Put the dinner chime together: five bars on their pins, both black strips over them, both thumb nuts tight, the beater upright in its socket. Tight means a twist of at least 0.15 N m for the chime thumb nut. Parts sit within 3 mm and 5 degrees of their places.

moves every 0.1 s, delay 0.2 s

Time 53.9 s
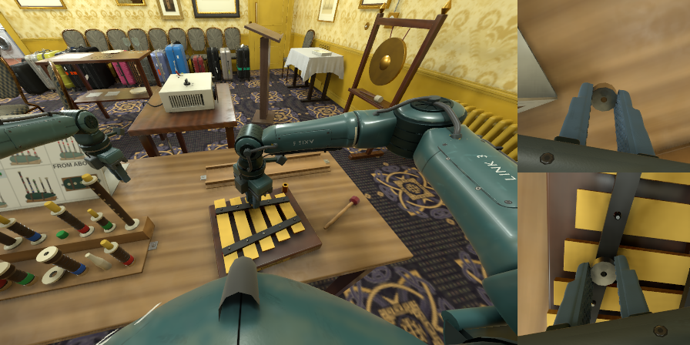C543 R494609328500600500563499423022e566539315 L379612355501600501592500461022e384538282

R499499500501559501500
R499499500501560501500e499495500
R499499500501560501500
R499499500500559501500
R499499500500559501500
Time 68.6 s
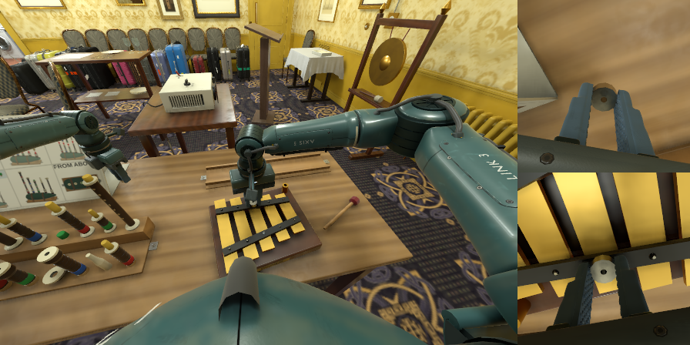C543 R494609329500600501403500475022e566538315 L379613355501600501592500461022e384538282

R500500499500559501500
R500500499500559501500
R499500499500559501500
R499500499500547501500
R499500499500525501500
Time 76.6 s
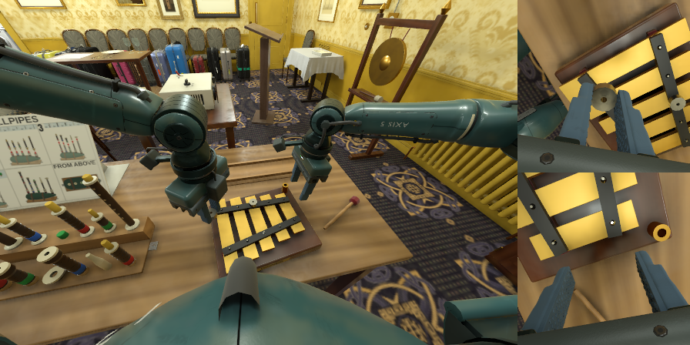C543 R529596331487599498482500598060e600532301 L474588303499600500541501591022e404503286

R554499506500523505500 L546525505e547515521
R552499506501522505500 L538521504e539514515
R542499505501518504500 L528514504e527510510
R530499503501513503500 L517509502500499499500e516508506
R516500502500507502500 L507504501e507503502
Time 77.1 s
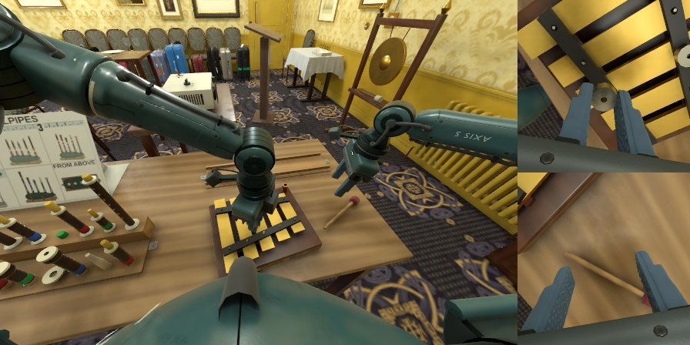C543 R556595334477597506523500597060e620536280 L497600305499600500541500591022e429510299

L502501501
hold
L500500500
hold
hold
hold
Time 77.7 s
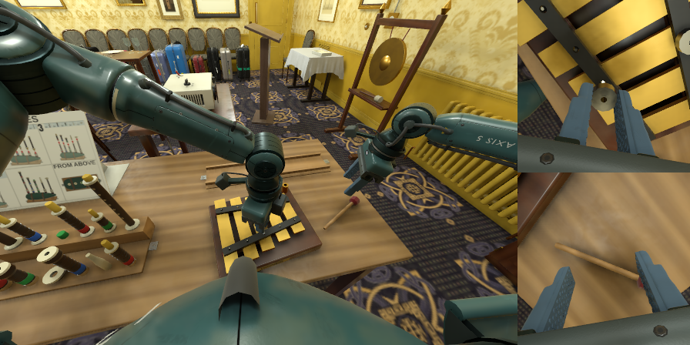C543 R562595335475597508531500595060e624537274 L500602306500600500541500591022e434512301

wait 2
R509508505501490503486 L501505500
R518516510502478507500 L502510499
R527523514501470510500 L503512499
R530524515500466512500 L503510499
R531524514498463513500 L501509500
R532524513497463512500 L500509500
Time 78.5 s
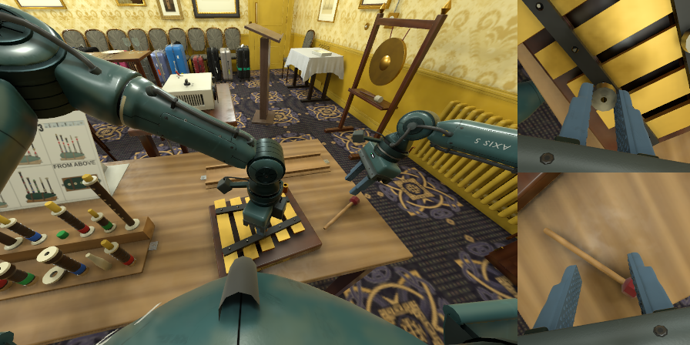C543 R568601339466594502506500600046e624540273 L501605306500600500541500591022e435513301

R530523512496466511500 L500509501500506500500
R527519510496471509500 L500506500500526500500
R521515508496477507500 L500502500500546500500e496509503
R512508504498487503500 L500500501501557500500
L500500501501559500500e496507502
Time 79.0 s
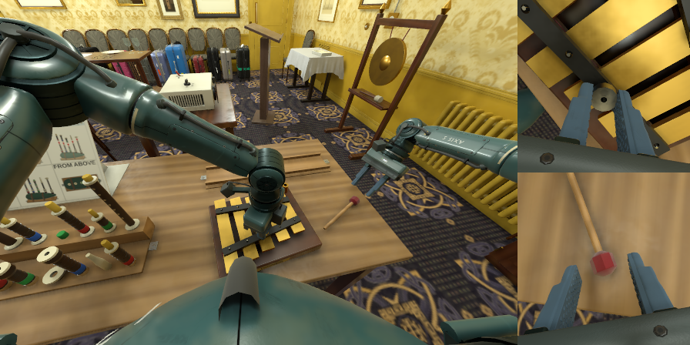C543 R583612346453584471448500586046e614547289 L501610305500600500553500584022e436517303

R502500500 L500500501501560500500
L500500501500559500500
L500500501500559500500e496506501
L500500501500559500500
L500500501501559500500
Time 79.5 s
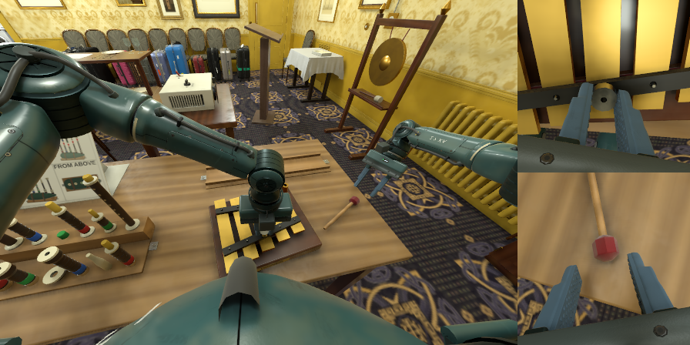C543 R587614347455582465439500579046e609550294 L501610305500600500600500497022e434522304

L500500501501559500500e497505501
L500500501500559500500
L500500501500560500500
L500500501501560500500e498505501
L500500501501559500500
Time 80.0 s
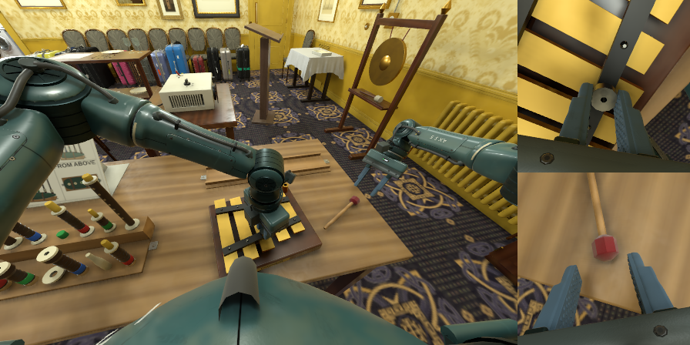C543 R587614347455582465439500579046e609550294 L501610305500600500546500411022e432525305

L500500501501559500500
L500500501501560500500e499502500
L500500501501560500500
L500500501501559500500
L500500501501559500500e499505501
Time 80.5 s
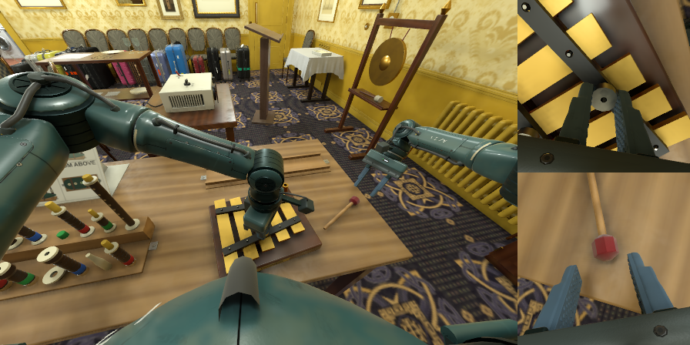C543 R587614347455582465439500579046e609550294 L501610305500600500445500416022e431528305

L500500501501559500500
L500500501501560500500e500501500
L500500501501560500500
L500500501501560500500
L500500501500559500500e499501500
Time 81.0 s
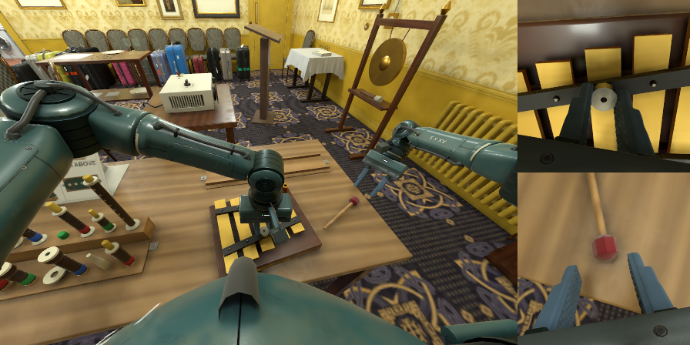C543 R587614347455582465439500579046e609550294 L501610305500600500400500507022e430530305

L500500501500559500500
L500500501501554500500
L500500501501534500500
hold
hold
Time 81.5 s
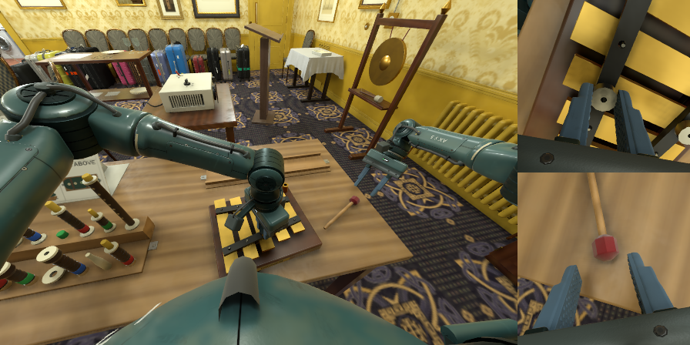C543 R587614347455582465439500579046e609550294 L501610305500600499447500585022e430532306

R499501500 L500500501500500500510
R495507498 L500500501500500500509
R491514495500499501500
R490518493 L500500499
R491517493 L500500499500496500500
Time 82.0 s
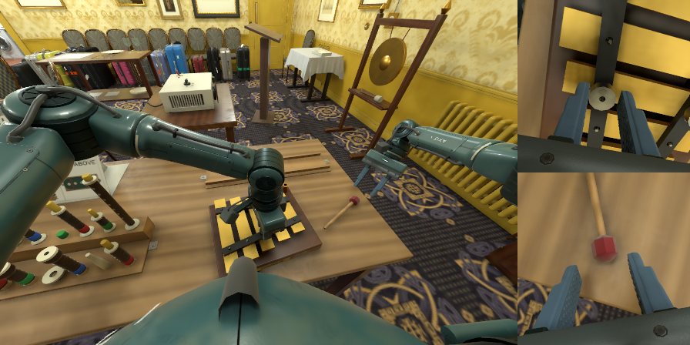C543 R586614347455582465439500579046e609550294 L501610306500600500466500594028e430532306

R491516493 L500500499500476500500e501497500
R492514494500500500460 L500500500500455500500
R496509496500501500460 L500500500500443500500e502496500
R498503499500501500460 L500501500500441500500
R500500500500500500467 L500500500500441500500e502494499
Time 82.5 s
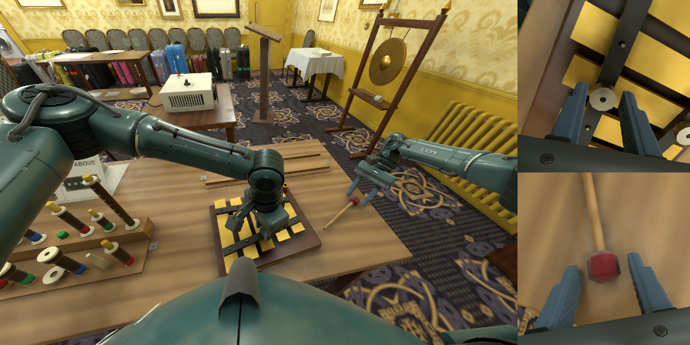C543 R581624343454582465438500579042e610553292 L501610306500600500438500578031e430532305

L500500500500441500500
L500500500500441500500
R500498500 L500500500500441500500e501497500
R500491500 L500500500500441500500
R500482500 L500500500500441500500e502493499
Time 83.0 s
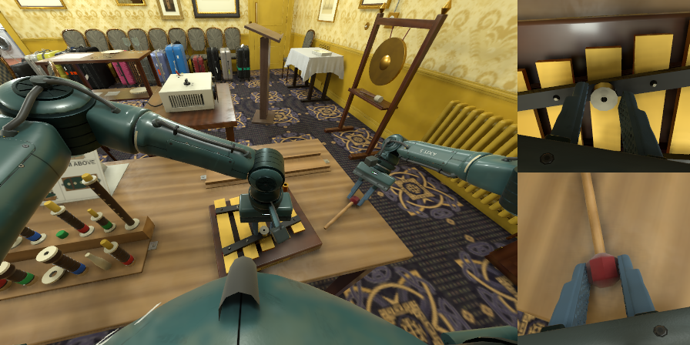C543 R581624343454582465438500579028e610553292 L501610306500600500401500484031e430529305

R500474501 L500500500500440500500
R500471501 L500500500500441500500
R500474500 L500500500500441500500
R500480500 L500500500500441499500e502494499
R500489500 L500500500500441499500
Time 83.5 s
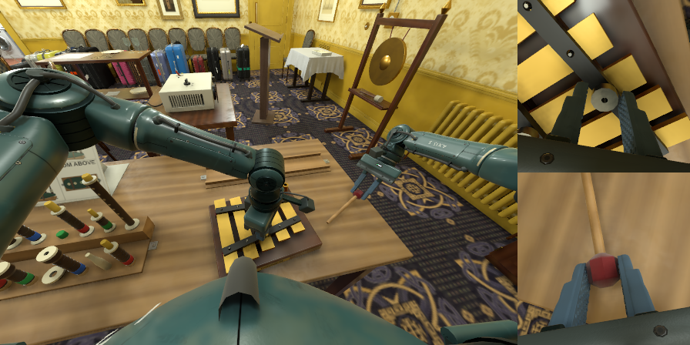C543 R581614343454582465438500579028e612549290 L501610306500600500465500406031e431527305

R500495500 L500500500500441500500
L500501499499440500500e504494499
L500500500500440500500
L500500500500441500500
L500500500500441500500e503494499
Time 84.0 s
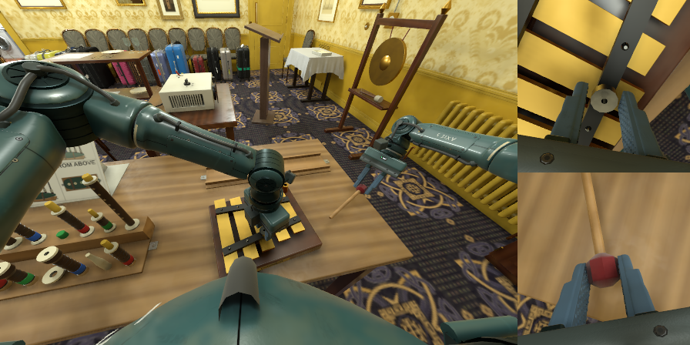C543 R581609343454582465438500579028e613547290 L501610306500600500556500417031e432525305

L500500500500441499500
L500500500500441499500e504491498
L500500500500441500500
L501500500500441500500
L500500500500440500500e505492498
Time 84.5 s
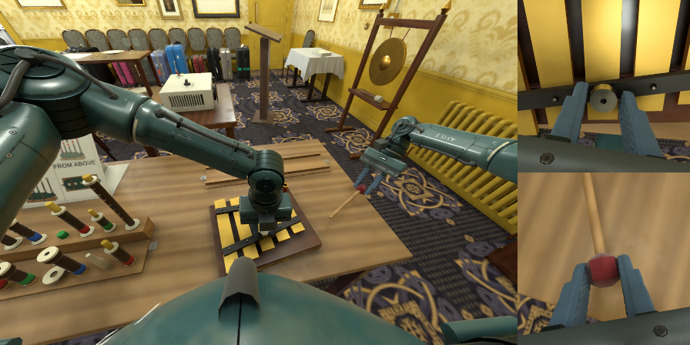C543 R581609343454582465438500579028e613547290 L501610306500600500598500519031e434521304

L500500500500445500469
L500500500500464500500
hold
hold
L500500500500504499500
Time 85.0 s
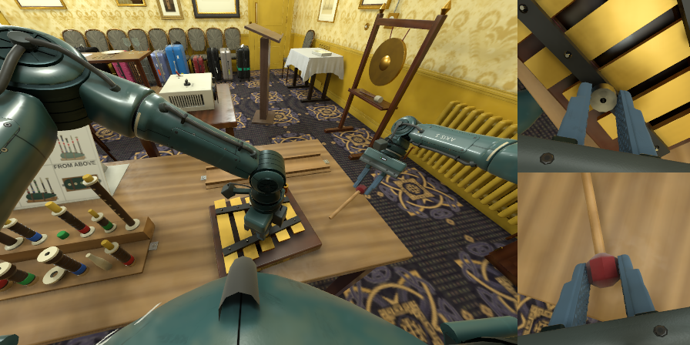C543 R581609343454582465438500579028e613547290 L501610306499600500546500589024e436518303

L500500500500523499500e498502500
L500500500500545500500
R500500500 L500500501500557500500
L500500501500559500500e495508502
L500500501500559500500
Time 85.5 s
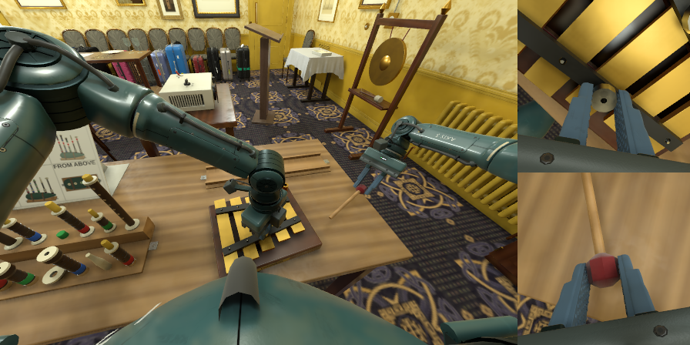C543 R581609343454582465438500579028e613547290 L501610305500600500560500580022e436519303

L500500501500559500500
L500500501500560500500e497507502
L500500501501559500500
L500500501501559500500
L500500501500559500500e498506501
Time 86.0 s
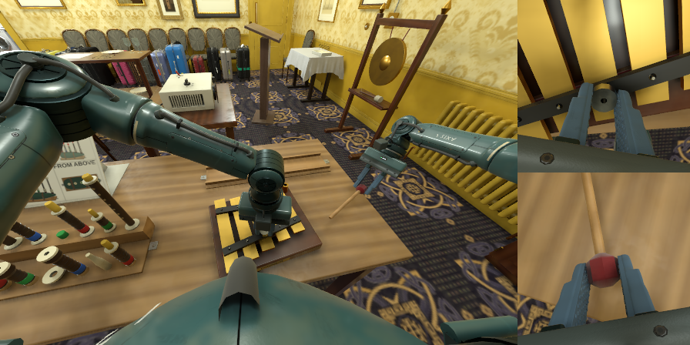C543 R581609343454582465438500579028e613547290 L501610305500600500597500477022e433523304

L500500501500560500500
L500500501500559500500
L500500501501559500500e499503500
L500499501501559500500
L500499501501560500500
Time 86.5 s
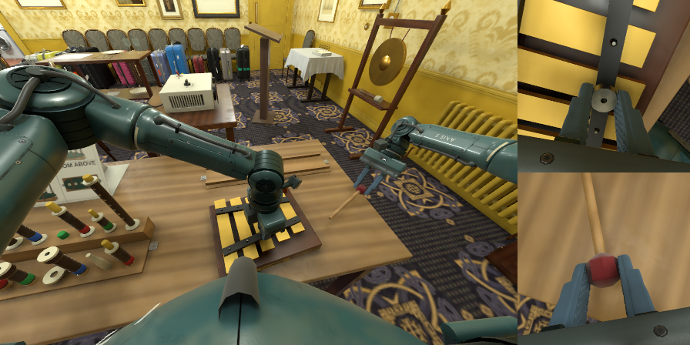C543 R581610343454582465438500579028e613547290 L501611305500600500528500404022e432527305

L500499501501560500500e499504501
L500499501501559500500
L500499501501559500500e500501500
L500499501501559500500
L500499501501560500500
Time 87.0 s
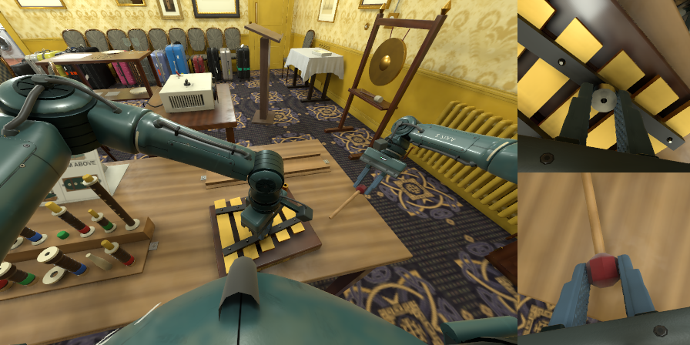C543 R581610343454582465438500579028e613547290 L501611305500600499430500428022e431529305

L500499501501560500500e499501500
L500499501501559500500
L500499501501559500500
L500499501501559500500e499501500
L500499501500559500500
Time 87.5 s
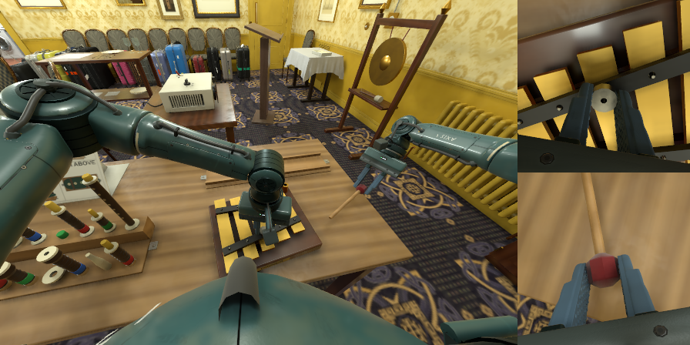C543 R581609343454582465438500579028e613547290 L501610305500600500403500526022e430530305

L500499501500556500500
L500499501501536500500
hold
hold
L500499501500500500500
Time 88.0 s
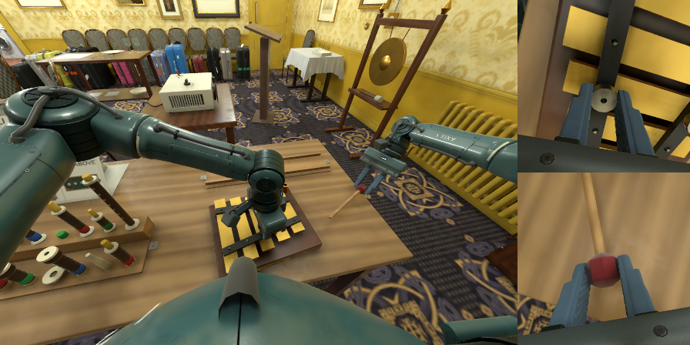C543 R581609343454582465438500579028e613547290 L501610305500600500460500592022e430533306

hold
hold
L500499501500500500510
L500499501501500500509
hold
hold
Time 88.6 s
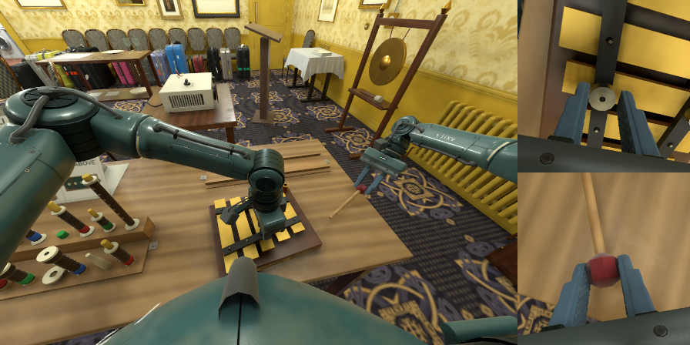C543 R581609343454582465438500579028e613547290 L501610306500600500466500594032e430533306

L500500499499496500500e501498500
L500500499499476500500e501497500
L500500500500455500500
L500500500500443500500e501495499
L500500500500441500500
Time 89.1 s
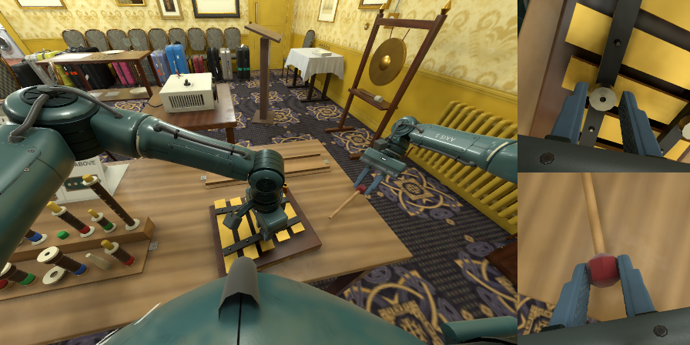C543 R581610343454582465438500579028e613547290 L501610306500600500446500584031e430532306

L500500500500441500500
L500500500500441500500
L500500500500441500500e501495500
L500500500500440500500
L500500500500440500500
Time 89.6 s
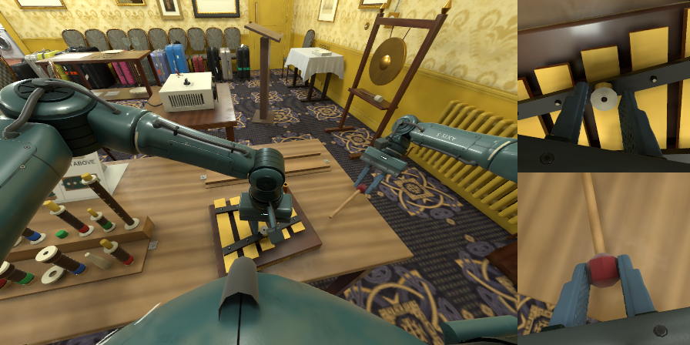C543 R581609343454582465438500579028e613547290 L501610306500600500400500495031e430530305

L500500500500441499500e501496499
L500499500500441500500
L500499500500441500500
L500500500500440500500e502493499
L500500500500441500500
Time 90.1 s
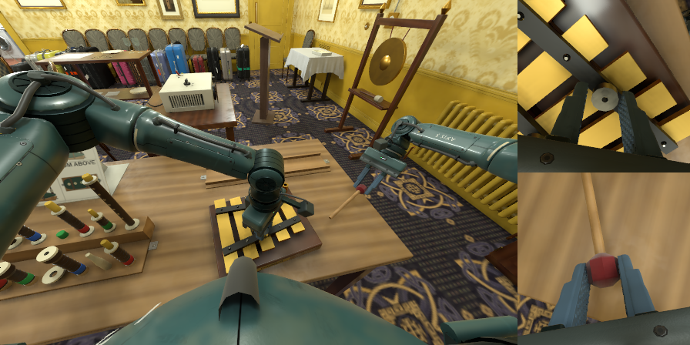C543 R581609343454582465438500579028e613547290 L501610306500600500455500411031e431528305

L500500499500441500500
L500500499500441500500e502494499
L500500500500441500500
L500500500500441499500
L500500500500440499500e502494499
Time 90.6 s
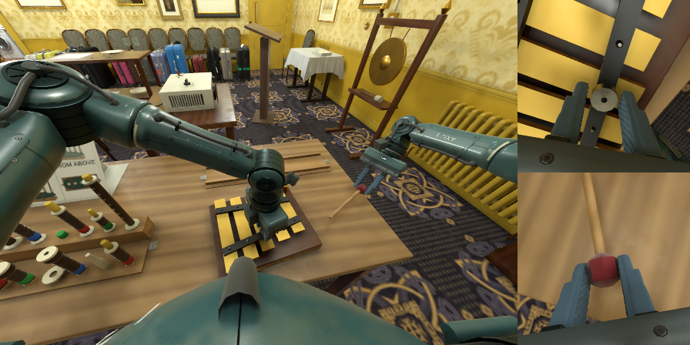C543 R581609343454582465438500579028e613547290 L501610305500600500556500417031e432525305

L500500500500441500500
L501500500500441500500e505493499
L500500500500441500500
L499499500500441499500e504489497
L500500500500441499500
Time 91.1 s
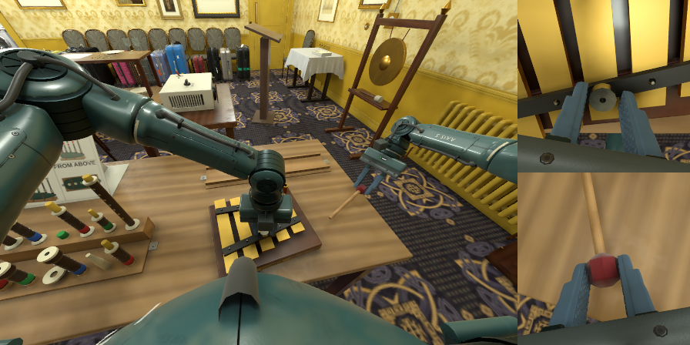C543 R581610343454582465438500579028e613547290 L501610306500600500600500508031e434523304

L500500500500441500500
L500500500499444500469
L500500500500464500500e503493498
L500500500500486500500
hold
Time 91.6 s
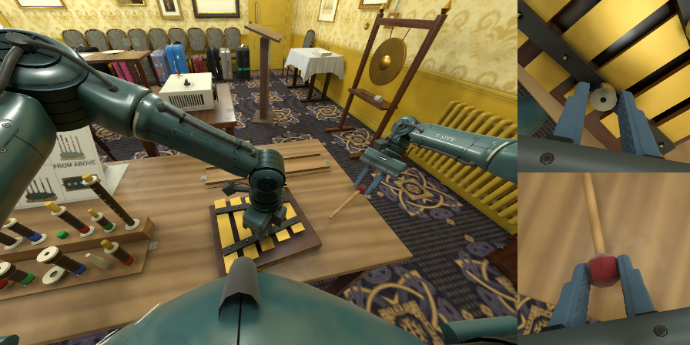C543 R581609343454582465438500579028e613547290 L501610306500600500546500589024e436518303

L500500500500504500500
L500500500500524500500
L500500500500545500500
L500500500500556500500e495508502
L500500500500559500500
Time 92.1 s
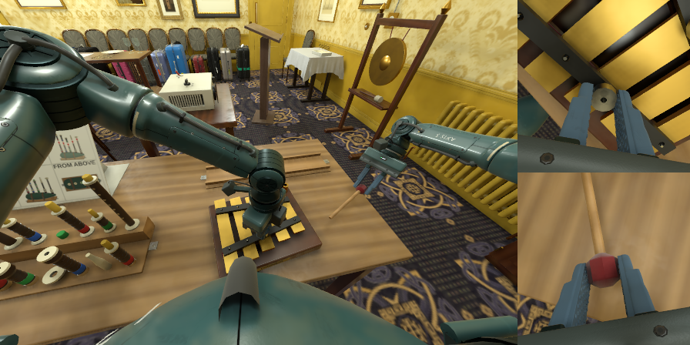C543 R581609343454582465438500579028e613547290 L501610305500600500560500580022e436518303

L500500500500560500500e496507502
L500500500500559500500
L500500500500559500500
L500499500500559500500e497506501
L500499500500559500500
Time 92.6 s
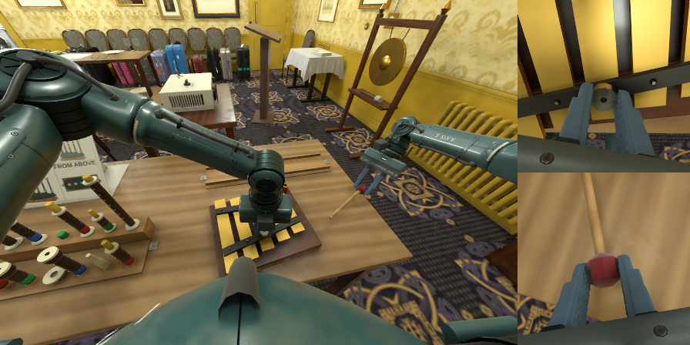C543 R581609343454582465438500579028e613547290 L501610305500600500600500498022e434523304

L500499500500559500500e498505501
L500499500500559500500
L500499501500560500500e499503500
L500499501500560500500
L500499501501559500500
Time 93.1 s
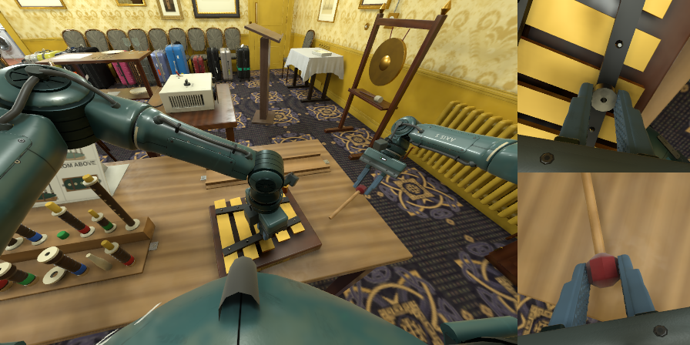C543 R581610343454582465438500579028e613547290 L501610305500600500548500412022e432526305

L500499501501559500500e499504501
L500499501501559500500
L500499501501559500500
L500499501501559500500e499502500
L500499501501560500500
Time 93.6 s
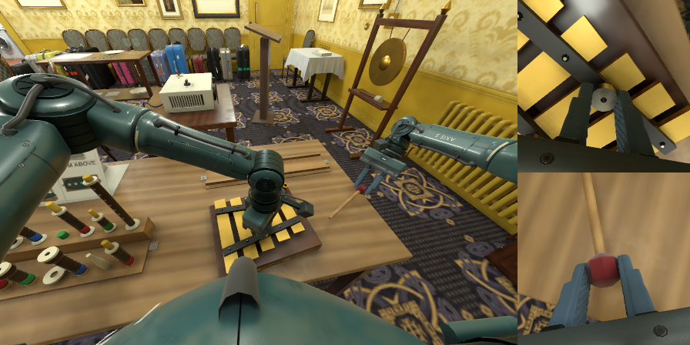C543 R581610343454582465438500579028e613547290 L501610305500600499438500421022e431529305

L500499501501559500500
L500499501501559500500e499502500
L500499501501559500500
L500499501501559500500
L500499501501560500500e499501500
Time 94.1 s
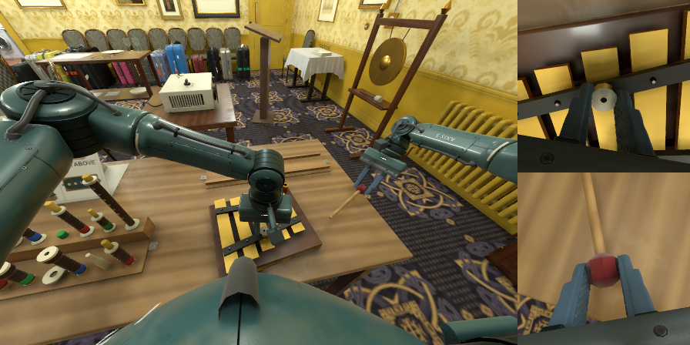C543 R581609343454582465438500579028e613547290 L501610305500600499401500515022e430531305

L500499501501560500500
L500499501501556500500
L500499501500536500500
hold
hold
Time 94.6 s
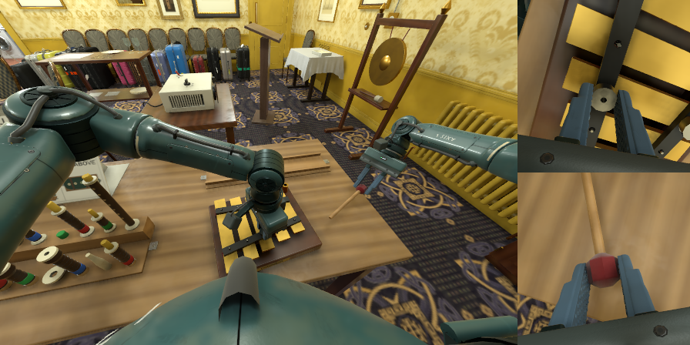C543 R581609343454582465438500579028e613547290 L501610305500600500454500589022e430532306

hold
L500499501501500500510
L500499501501500500509e501496500
Le501497500
hold
L500501499499487500500
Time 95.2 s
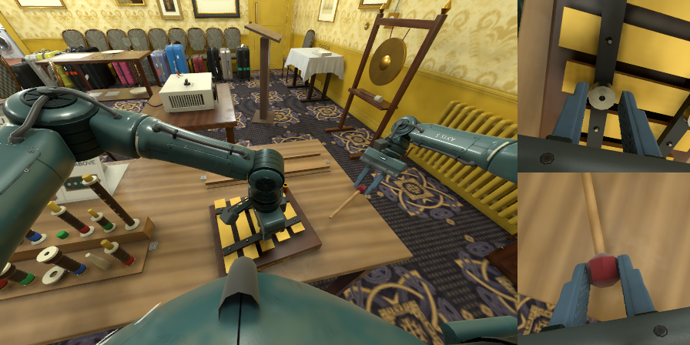C543 R581609343454582465438500579028e613547290 L501610306500600501466500594031e430532306

L500500499499465500500e501498500
L500500500500447500500
L500500500500442500500e502494499
L500500500500441499500
L500499500500441500500
